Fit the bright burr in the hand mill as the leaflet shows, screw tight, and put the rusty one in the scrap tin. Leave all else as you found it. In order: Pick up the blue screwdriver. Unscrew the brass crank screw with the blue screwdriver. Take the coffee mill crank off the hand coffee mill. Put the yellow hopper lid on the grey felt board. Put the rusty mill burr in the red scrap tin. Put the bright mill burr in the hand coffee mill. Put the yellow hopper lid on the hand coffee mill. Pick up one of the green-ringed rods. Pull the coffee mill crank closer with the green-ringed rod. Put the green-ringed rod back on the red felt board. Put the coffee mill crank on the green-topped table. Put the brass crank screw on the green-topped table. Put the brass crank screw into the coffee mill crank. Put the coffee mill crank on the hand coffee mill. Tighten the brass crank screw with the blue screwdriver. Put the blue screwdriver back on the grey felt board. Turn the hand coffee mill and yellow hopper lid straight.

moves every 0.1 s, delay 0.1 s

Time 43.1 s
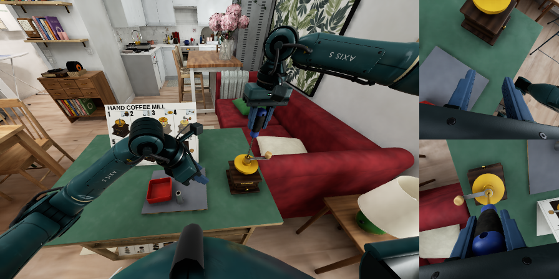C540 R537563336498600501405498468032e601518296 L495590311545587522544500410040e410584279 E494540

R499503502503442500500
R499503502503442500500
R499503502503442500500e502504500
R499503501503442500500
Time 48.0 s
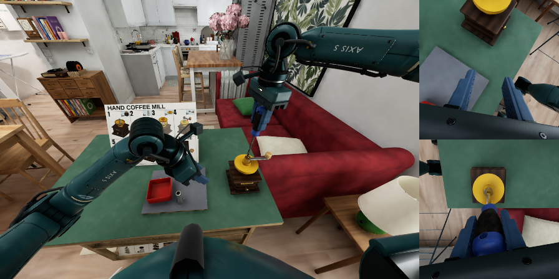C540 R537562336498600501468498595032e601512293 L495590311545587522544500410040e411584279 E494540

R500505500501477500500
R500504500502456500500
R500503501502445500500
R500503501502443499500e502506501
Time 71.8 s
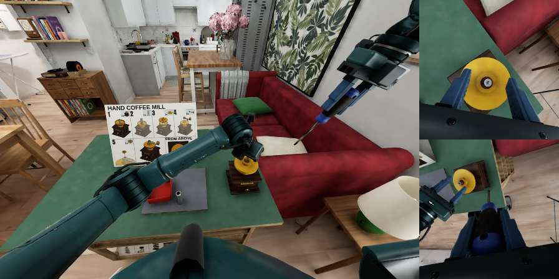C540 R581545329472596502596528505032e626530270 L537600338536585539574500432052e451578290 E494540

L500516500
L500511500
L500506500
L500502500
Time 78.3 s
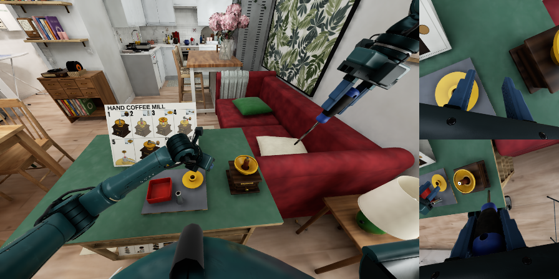C540 R581545329472596502596528505032e626529270 L501607338529585544584499446040e422586282 E494540

L546476500501507500500
L547479499500507500500
L547483499500506500500
L547489500500506500500
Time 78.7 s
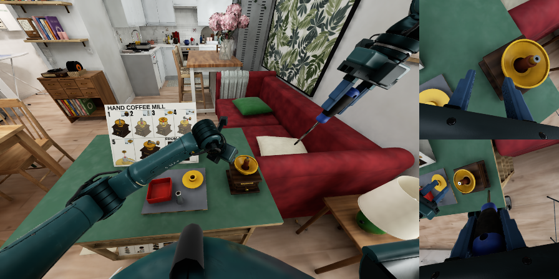C540 R581545329472596502596528505032e626529270 L521599338533585541578500438040e438580289 E494540

L544493500500506500500
L534496500500505500500
L522498500
L510500499
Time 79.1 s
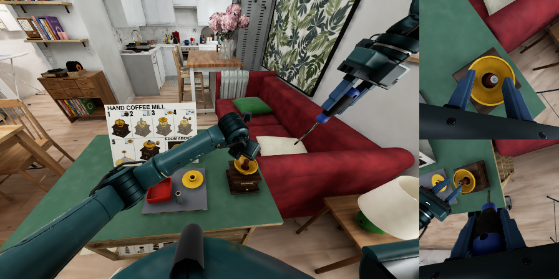C540 R581545329472596502596528505032e625529270 L535597339535585539574500433040e450576292 E494540

hold
L500500500
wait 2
L500504500500501500500
L500509500
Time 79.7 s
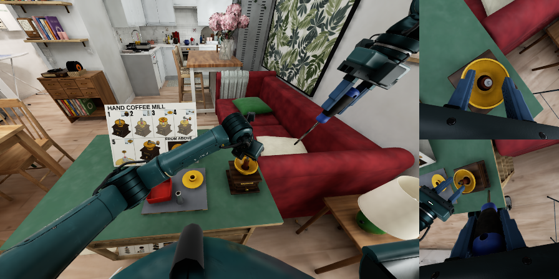C540 R581545329472596502596528505032e626529270 L536597338536585539574500433040e451576292 E494540

L500516500
L500519500e499512493
L500518500501500499500
L500515500
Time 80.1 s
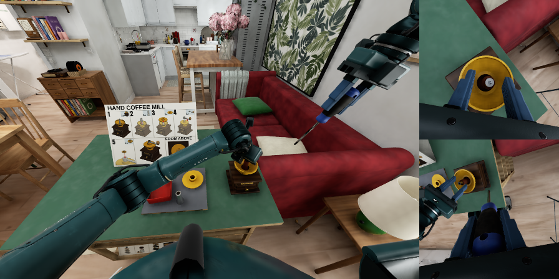C540 R581545329472596502596528505032e626529270 L537604338536585539573500432040e450580289 E494540

L500511500
L500507500
hold
hold
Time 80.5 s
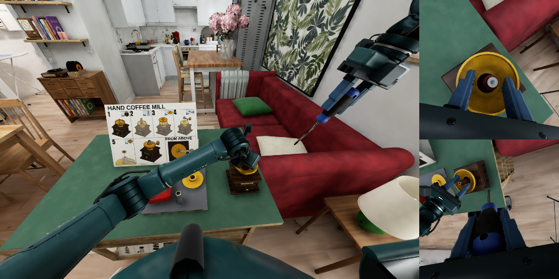C540 R581545329472596502596528505032e626529270 L536608338537584539573500432040e450581288 E494540

L500500500500500500460
hold
hold
hold
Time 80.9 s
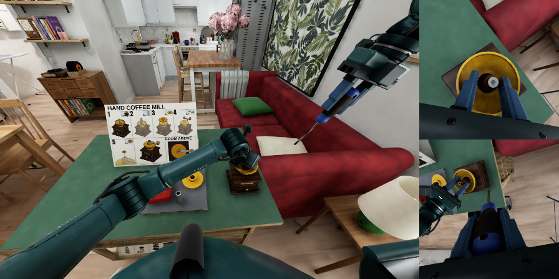C540 R581545329472596502596528505032e626529270 L536608338537584539573500432022e450581288 E494540

hold
hold
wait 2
L500494500
L500488500
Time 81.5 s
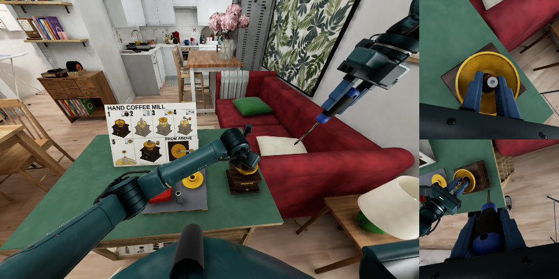C540 R581545329472596502596528505032e626529270 L537607338537584539573500432019e450581289 E494540

L500477500
L500470500
L500465500
L500464500
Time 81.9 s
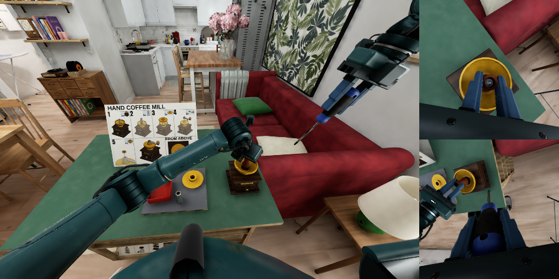C540 R581545329472596502596528505032e626529270 L537596338537584539573500432019e451576292 E494540

L500463500
L499463499
L493468498
L484475498500498500500
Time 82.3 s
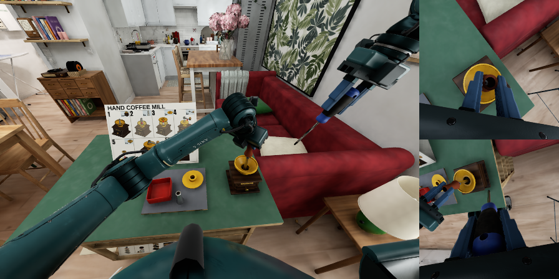C540 R581545329472596502596528505032e626529270 L536581338537584540573500432019e452568295 E494540

L470487496500496500500e482504500
L459497493500495500500
L452507492500494500500
L450513492499493501500
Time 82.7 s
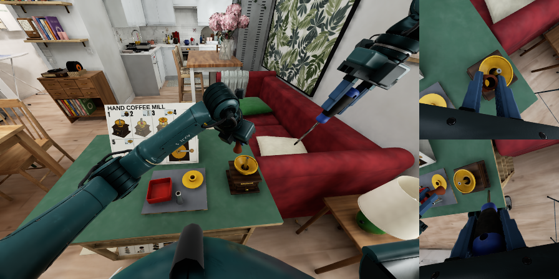C540 R581545329471596502596528505032e626529270 L520578335534584542578500437019e440572294 E494540

L451519492499493501500
L451522492500493500500
L451524492500493500500
L451524492499493500500e461519475
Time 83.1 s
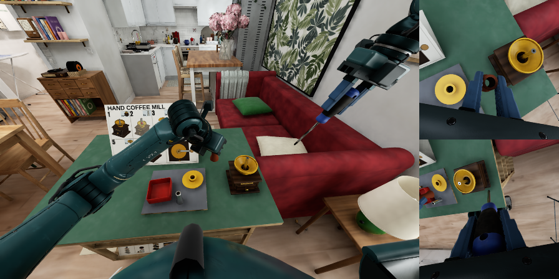C540 R581545329471596502596528505032e626530270 L499587332530584545584500446019e422580287 E494540

L452523492499493501500
L452523492500493501500
L452523492500493500500
L452523492500493500500
